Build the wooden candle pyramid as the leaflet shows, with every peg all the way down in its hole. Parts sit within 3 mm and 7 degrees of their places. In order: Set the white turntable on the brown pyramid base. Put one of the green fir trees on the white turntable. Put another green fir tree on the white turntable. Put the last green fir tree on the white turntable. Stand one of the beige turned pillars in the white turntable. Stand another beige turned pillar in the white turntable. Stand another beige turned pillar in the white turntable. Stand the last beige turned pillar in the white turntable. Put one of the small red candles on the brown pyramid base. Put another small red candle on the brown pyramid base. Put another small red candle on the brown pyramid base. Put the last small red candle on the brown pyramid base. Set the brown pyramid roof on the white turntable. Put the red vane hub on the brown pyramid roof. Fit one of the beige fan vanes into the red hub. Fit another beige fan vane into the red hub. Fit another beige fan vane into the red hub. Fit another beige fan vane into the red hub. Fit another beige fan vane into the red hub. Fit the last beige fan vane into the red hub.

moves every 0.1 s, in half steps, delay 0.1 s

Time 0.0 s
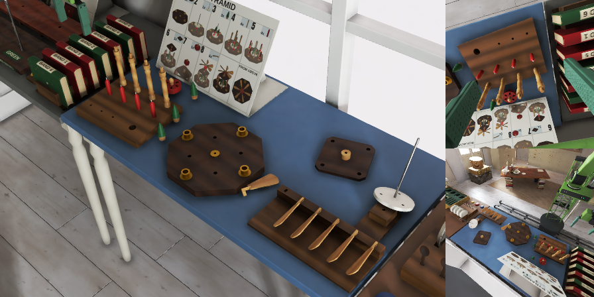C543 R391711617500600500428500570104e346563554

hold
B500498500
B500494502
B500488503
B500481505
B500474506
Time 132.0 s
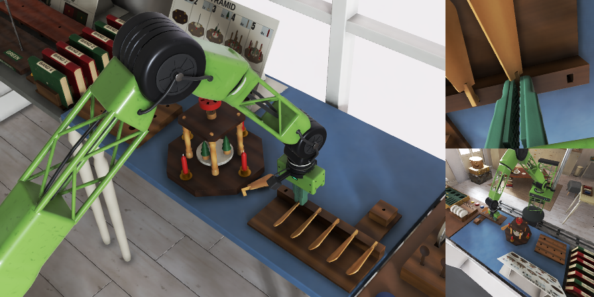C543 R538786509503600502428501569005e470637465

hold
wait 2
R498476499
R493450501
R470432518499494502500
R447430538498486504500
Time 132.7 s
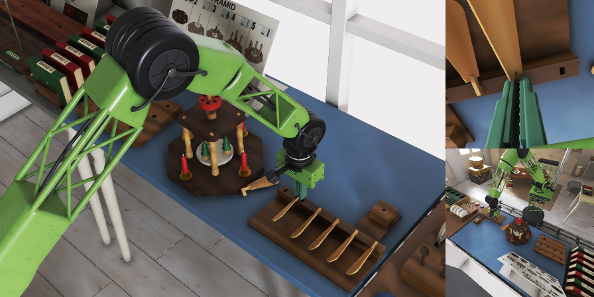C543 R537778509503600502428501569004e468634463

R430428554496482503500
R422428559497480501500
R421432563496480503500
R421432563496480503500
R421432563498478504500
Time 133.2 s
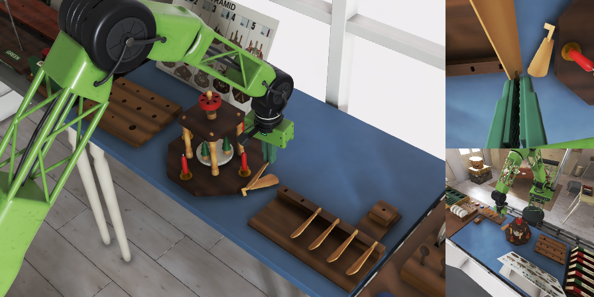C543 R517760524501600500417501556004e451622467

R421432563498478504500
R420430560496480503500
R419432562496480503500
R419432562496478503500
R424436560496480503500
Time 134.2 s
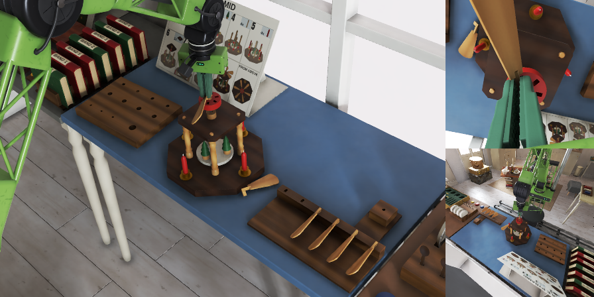C543 R481732552499600495403500525004e422610476

hold
hold
hold
hold
hold
R504504497495498502500
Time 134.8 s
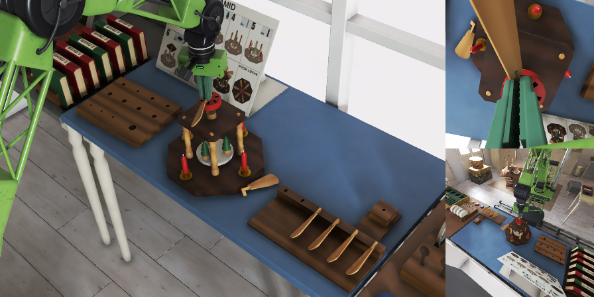C543 R481734552499600495403500525004e422611477

R505506496489498503500
R504514497
R500518500
R500518500499500502500
R500518500
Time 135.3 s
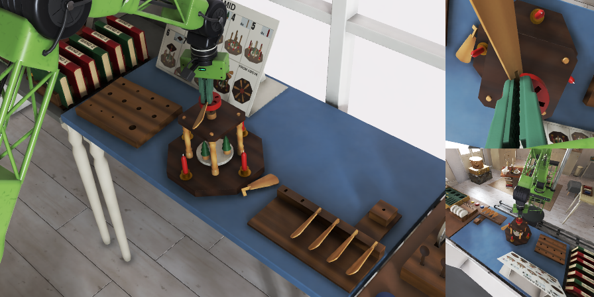C543 R482737552497599490403499524004e424613480

R500512500500502500500
hold
hold
hold
R500502500500500500510
R500502500500500500506
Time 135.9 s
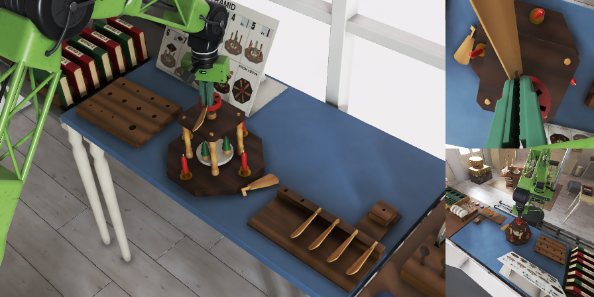C543 R482739552496599490403499525004e425614480

hold
hold
hold
hold
R501480503
R504458500500496500500
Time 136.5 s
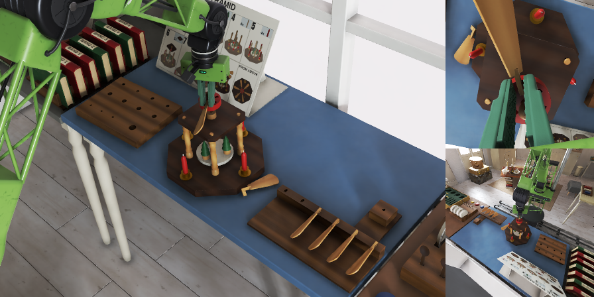C543 R482738552496599490403499525012e425614480

R521452477504480502500
R542468449506462505500
R555506427508450506500
R556540421507446508500
R548576433505454507500
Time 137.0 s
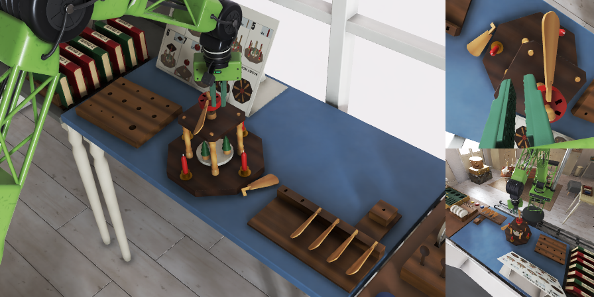C543 R491733540495600494400495496012e427610472

R538600448504464506500
R527612460504472505500
R523616464503476504500
R519618472501480503500
R517618475501484503500
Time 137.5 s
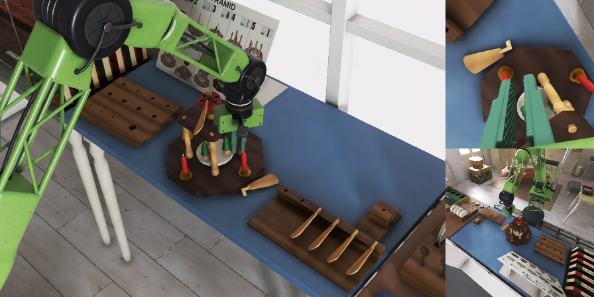C543 R499760528492600495407490466012e441618472

R514606478502486501500
R511590483502490501500
R508566488502492501500
R506544492
R502520496500498500500
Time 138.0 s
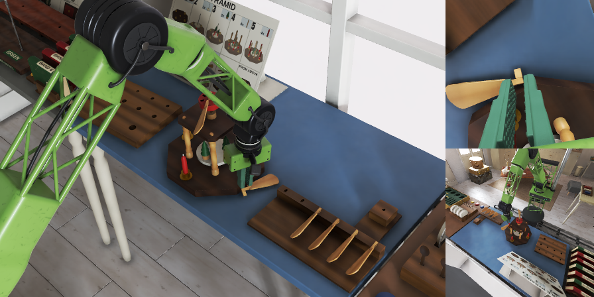C543 R503785523490599496411489456012e454631478

hold
hold
hold
R501514498
R502528496500498500500
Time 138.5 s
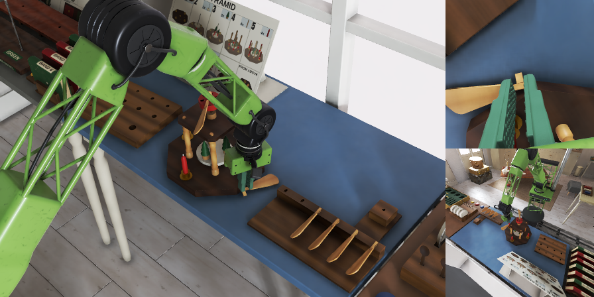C543 R503786523490599495411489456012e455633478

R500532496
R497526496
R498518499
R500514500
hold
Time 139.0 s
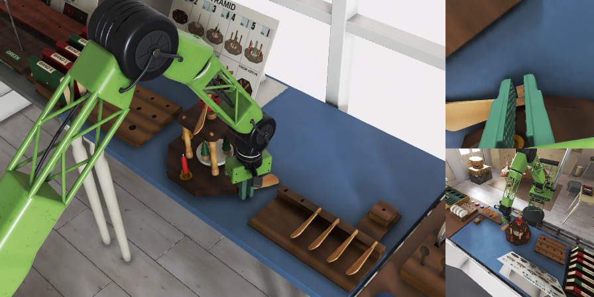C543 R503793522490599495411489455012e458637480

hold
R500500500500500500488
hold
hold
hold
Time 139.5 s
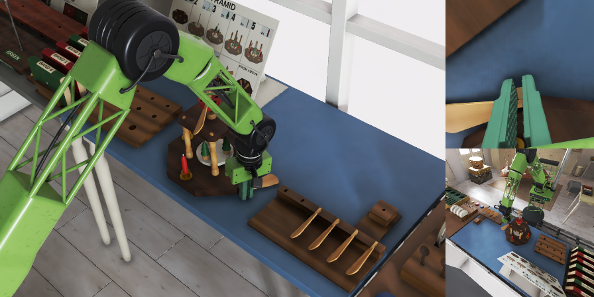C543 R503794522490599495411489455009e458637480

hold
hold
R500476500
R505456503
R538460517501496498500
R571488532500494500500
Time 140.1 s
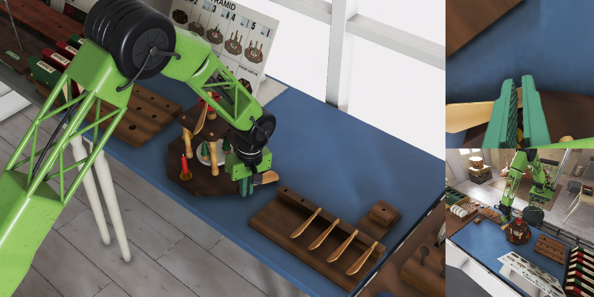C543 R503789522491599495411490455008e456634479

R583506536499494502500
R573510533500494500500
R551516524501494498500
R531522514
R515522506
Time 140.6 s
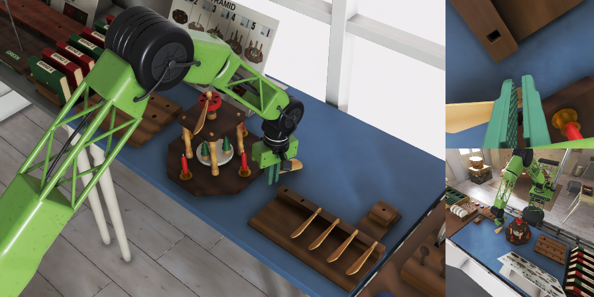C543 R521789530490599494414489450008e464644481

R505522503501500498510
R500514500500500500506
R498504499500500500500
hold
hold
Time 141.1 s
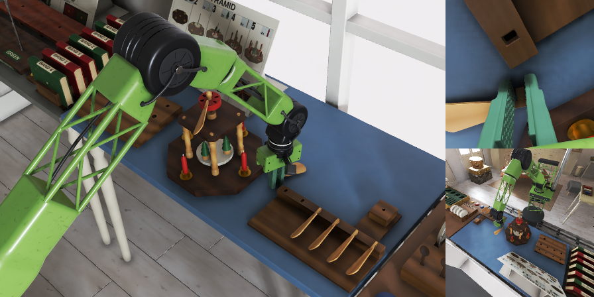C543 R523793531491599495414489449014e466648483

R502492501
R502482501
R500472500
R500470500
R502472501
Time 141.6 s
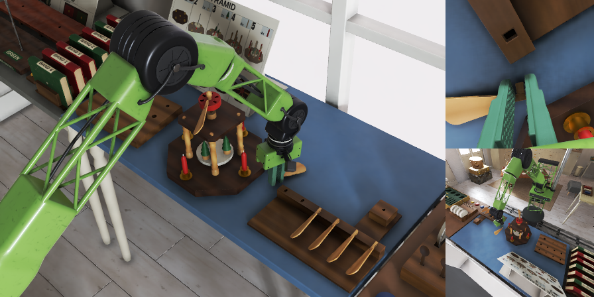C543 R523790531491599495414490449014e465646482

R502480501
R500490500
hold
hold
hold
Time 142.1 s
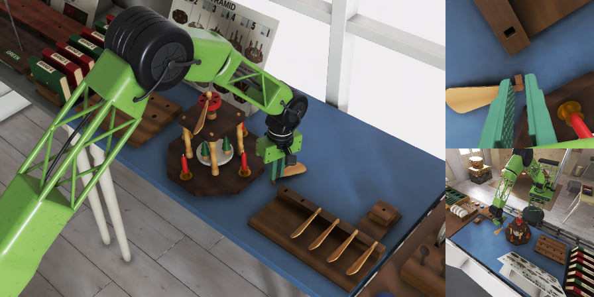C543 R523785531491599495414490449014e464643480

hold
R499494502499486502500
R498490504499470502500
R497486505499454502500
R497484505497442501500
R497484505496438503500
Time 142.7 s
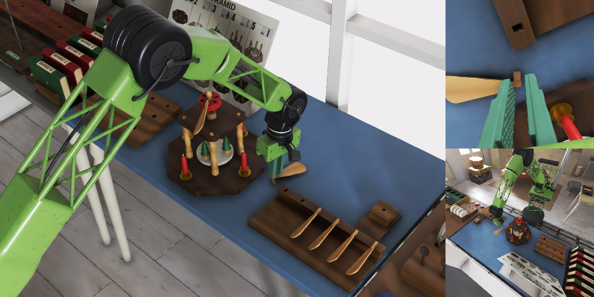C543 R523783532491599493426489433014e463643481

R496486507496438503500
R496492507496438503500
R498494508496436500500
R501500507496436500500
R499504506496438500500
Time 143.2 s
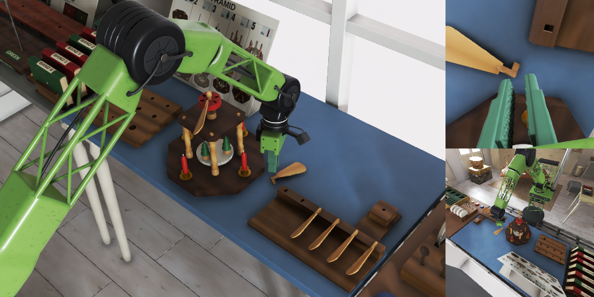C543 R522780534496599485476485404014e459642484

R498510508496438500500
R497512510496438498500
R500516509498442499500
R500514504498450499500
R500512504498462499500
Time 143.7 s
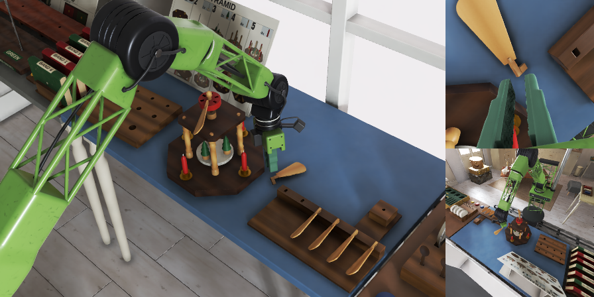C543 R522783536506598483532482407014e457642488

R500508504498474499500
R501504503498488499500
hold
R497500501500500500500
hold
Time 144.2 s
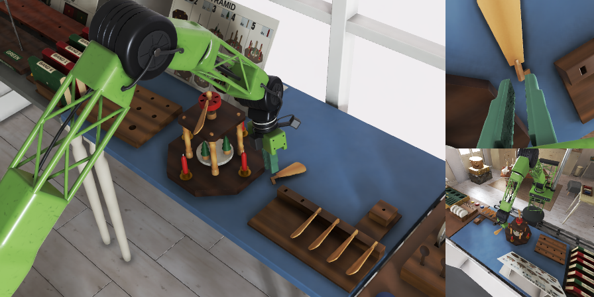C543 R522785537510598483550480416014e456643489

R500502500
R504514497
R505528494
R505530494
R503522495
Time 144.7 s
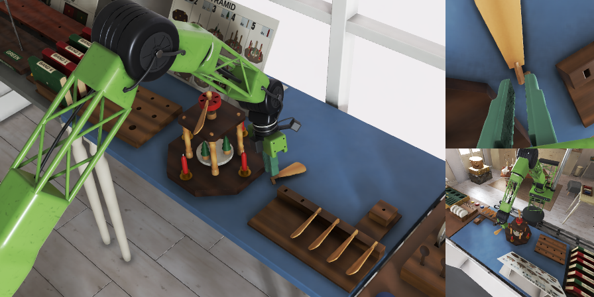C543 R522788536510598483550480416014e457644489

R502516496
R501512498
R503506499
hold
R500502500501498498486
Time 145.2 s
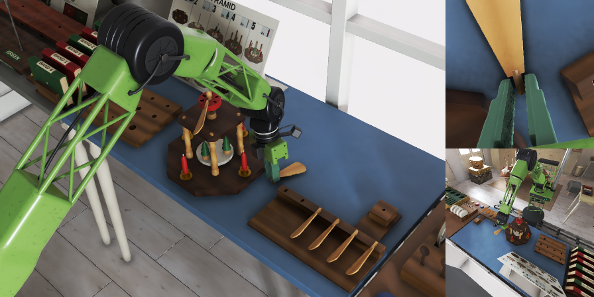C543 R523792535510598483550480416014e459647490

hold
R500498500500500500500
hold
hold
hold
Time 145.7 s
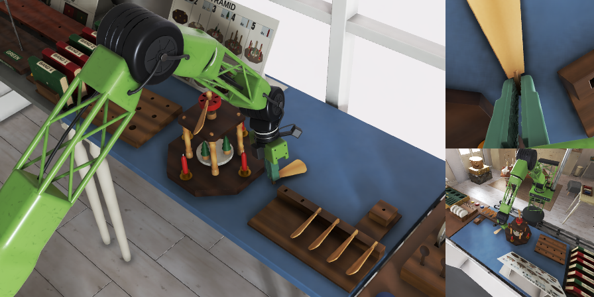C543 R523791535511598483551480416006e458646490

R499484502502500501500
R498458504
R492426507504504502500
R485404512505506503500
R472394519507510504500
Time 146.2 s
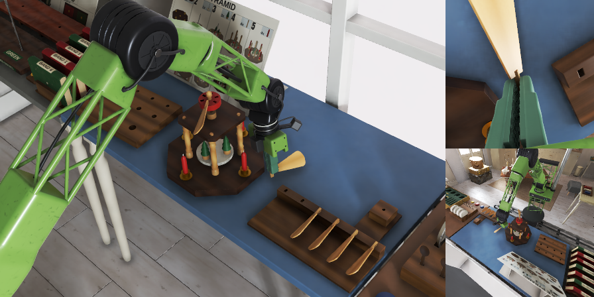C543 R522783536510598484550481416004e456641487

R461396527510512503500
R448400536512512504500
R440404543512514504500
R435412548512514504500
R432416548512514504500
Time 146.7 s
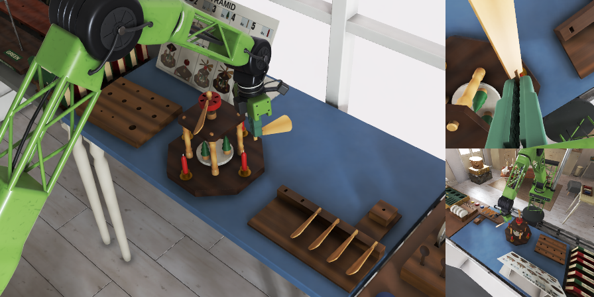C543 R511755544507599492541490409004e442625481

R431416548512514504500
R432420548512514504500
R439434545512512504500
R449452537510508503500
R470486523506506501500
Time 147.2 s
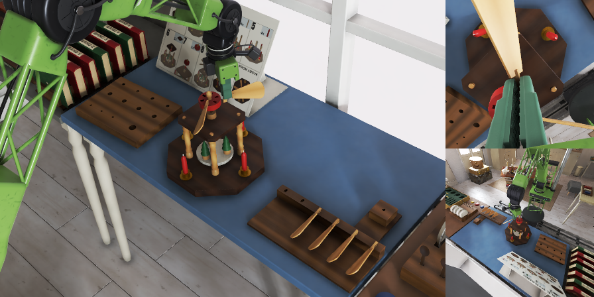C543 R493734557504600502529501404004e427613478

R486514511
R495520504
hold
hold
hold
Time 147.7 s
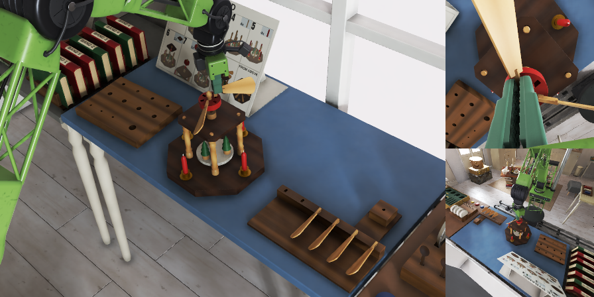C543 R489734560503600505527504404004e425613478

hold
hold
R503498499502500492500
R503498499505500487500
R501494498506498485500
R503496499505498487500
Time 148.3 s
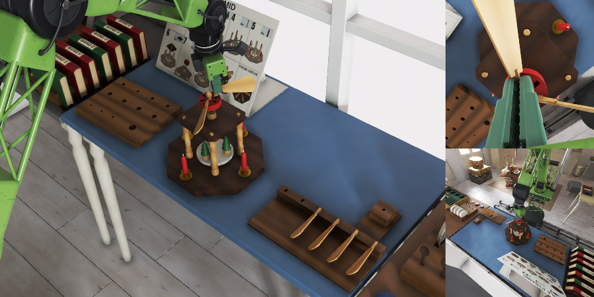C543 R489733560510599507527504404004e423611477

hold
hold
R502502501
hold
hold
hold
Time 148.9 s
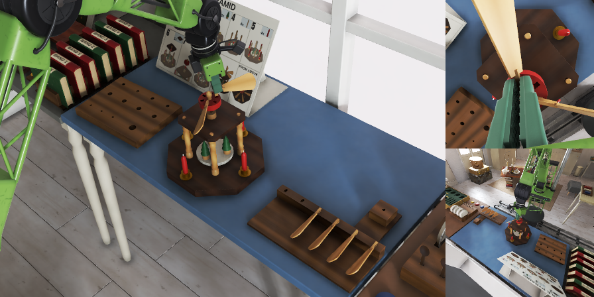C543 R489733560514599508528504404004e421610476

R500504500498500499500
R500510500496500500500
R499516502
R500518500
R500516500500502500500
R502516501
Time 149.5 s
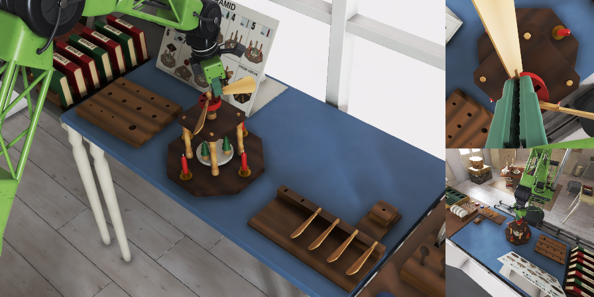C543 R489736560514599507528502404004e422611478

R500512500
hold
hold
hold
R500502500500500500510
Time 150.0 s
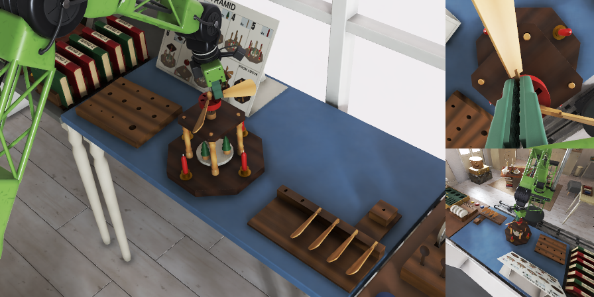C543 R489738560514599507527502404004e422612479

R500502500500500500506
hold
hold
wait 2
R498488499
R496474498
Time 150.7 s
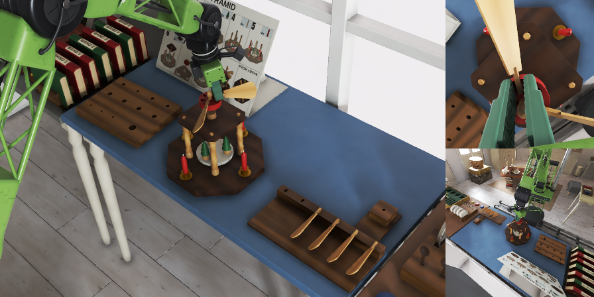C543 R489738560514599507527503404012e422612479

R495460497
R495458497
R495466497
R496476498
R499490502
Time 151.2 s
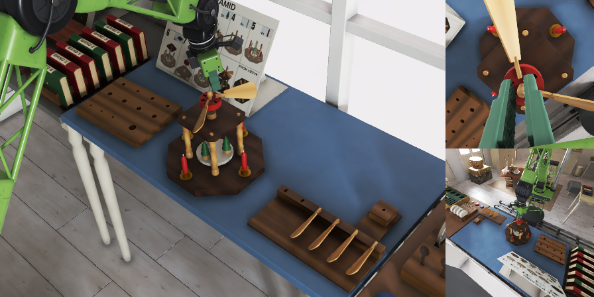C543 R488729559514599507527503404012e419608475

hold
R500500500
hold
hold
B500506492
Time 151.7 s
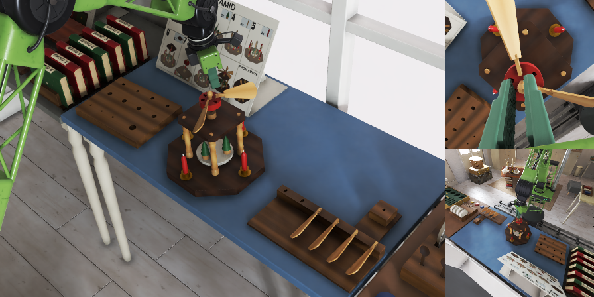C543 R488728559514599507527503404012e419608475

B501517478
B503530462
B504541449
B502549439
B500555432
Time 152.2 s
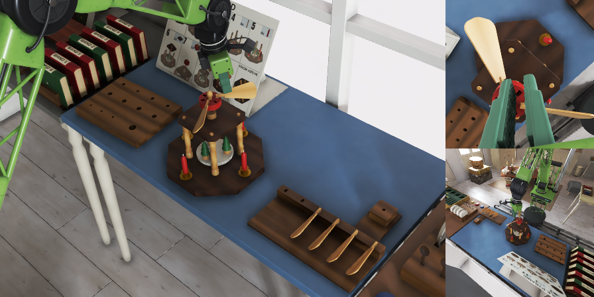C543 R497728552515599505517503402012e420608475

B498557429
B494556429
B491552434
B491545442
B491535454
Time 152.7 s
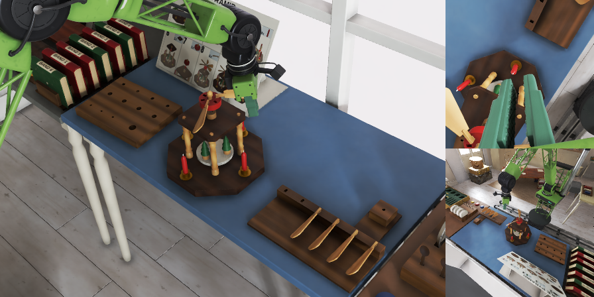C543 R512728527515599501492503400012e418608472

B493524468
B496512483
hold
hold
hold
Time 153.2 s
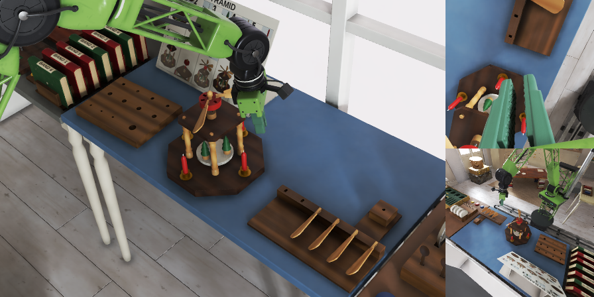C543 R515728514515599500481503402012e416608469

hold
hold
hold
R507512495499516502503
R516526490501532503503
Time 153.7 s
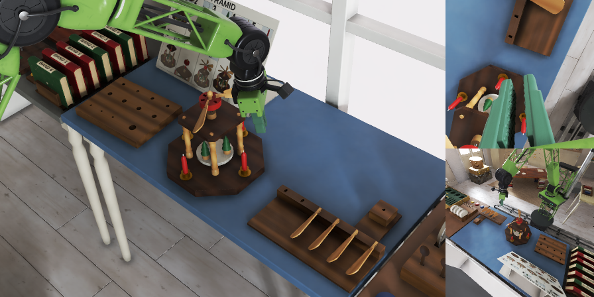C543 R515728514515599500481503402012e416608469

R527544487502548505500
R530548482502560505500
R534554482502566505500
R534554482503566504500
R533554483503566504500
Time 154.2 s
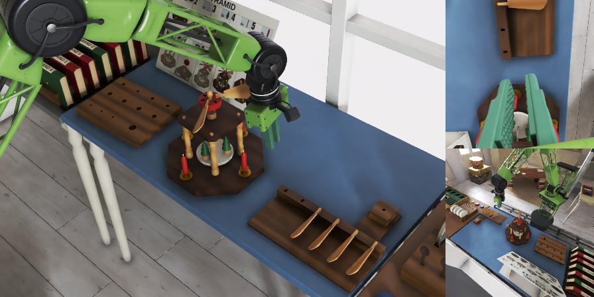C543 R522738511510599495439502421015e426616471

R532552482503566504500
R533554483504566505500
R535554484505566503500
R532554485506564501500
R532552485506564501500
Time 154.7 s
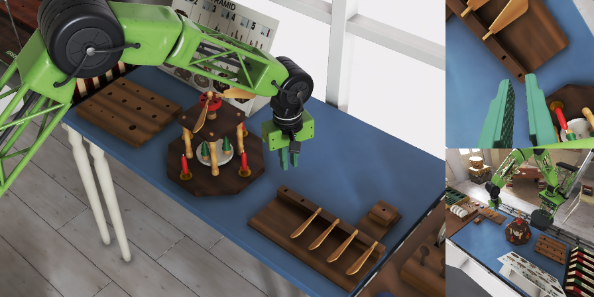C543 R531753506503600495404501471015e439628472

R535552484506566501500
R537554485504566500500
R537552485505566498500
R535552484505566498500
R532550485505560498500
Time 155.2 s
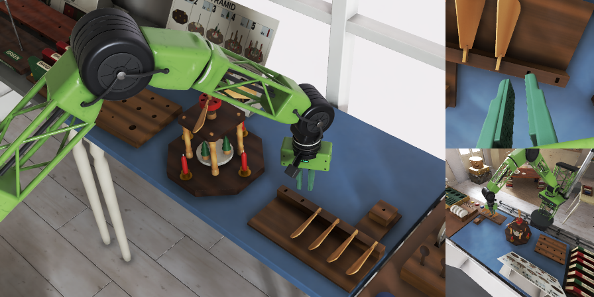C543 R540767502500600499405501532015e450639470

R531546489505554498500
R522534491504542497500
R515522492502528496500
R508508497501514498500
hold
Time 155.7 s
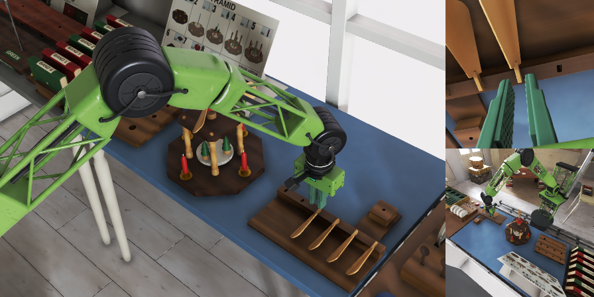C543 R547778499502600502428500569015e457646468

hold
hold
R499514502
R499528502501498498500
R499532502
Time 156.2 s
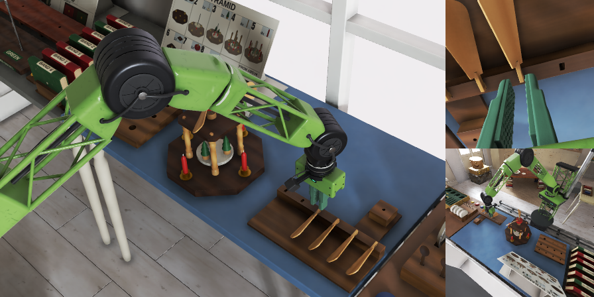C543 R547779499502600502429500571015e458647468

R500524500500498500500
R500518500500498500500
R500512500
R500504500
R502502501
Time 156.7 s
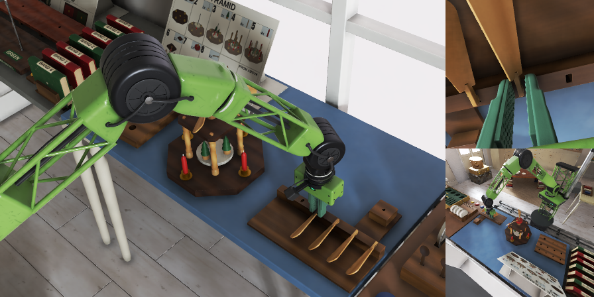C543 R547785499503600503428500570015e460650469

R502500501500500500485
R500500500
hold
hold
hold
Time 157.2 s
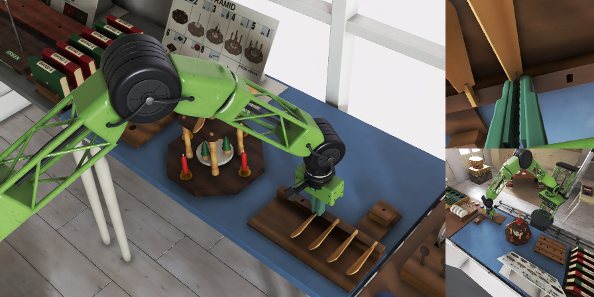C543 R547785499503600503428500569005e460650469

hold
R498478499
R496452498
R486424506500506500500
R476412517499514502500
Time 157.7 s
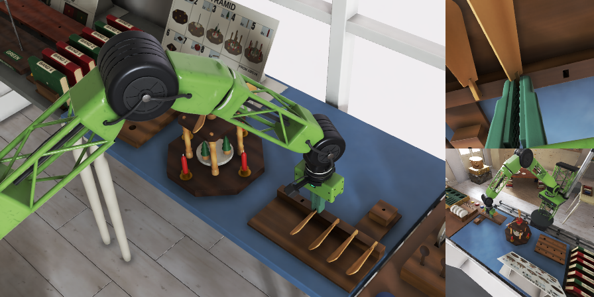C543 R547781499503600503428500570004e458647468

R468400526499520502500
R467394530498522504500
R466394532498524504500
R463394533499524502500
R460396534499526502500
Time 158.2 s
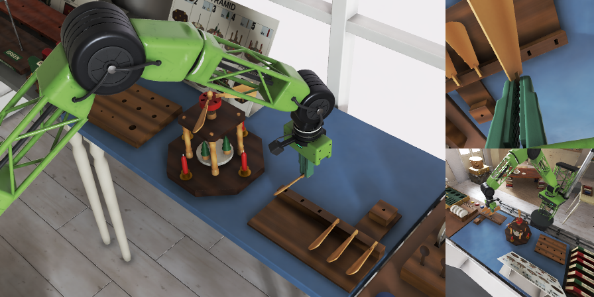C543 R539754506502600502442500581004e445632469

R458398539498528504500
R454404546498530504500
R448408548498534504500
R438420556500540504500
R430436563499546506500
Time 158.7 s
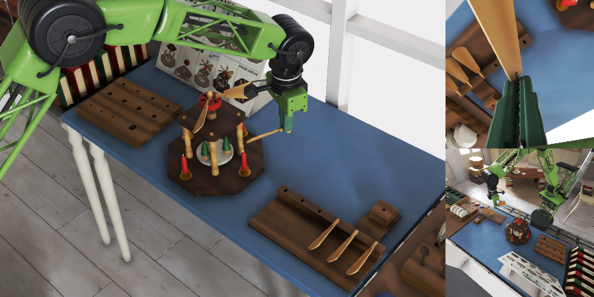C543 R527727517501600500466500594004e430619472

R420458572499550506500
R418480577499554506500
R414500580500556504500
R414508580502556505500
R414516580502556505500
